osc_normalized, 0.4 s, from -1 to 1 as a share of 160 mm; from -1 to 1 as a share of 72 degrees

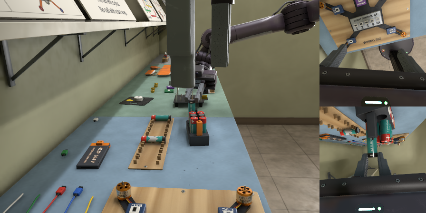R 575 -96 110, -10 90 -42, -99 -11 -1, 20. L 379 388 289, 0 0 -100, 0 -100 0, 110. Base. Camera 286 672 333, 45 -85 -29, -89 -45 -4

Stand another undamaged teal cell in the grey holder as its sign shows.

[0.000, 0.001, -0.181, 0.000, 0.000, 0.000, 0.79, 0.000, 0.002, -0.001, 0.000, 0.000, 0.000, -1.00, 0.000, 0.000, 0.000]
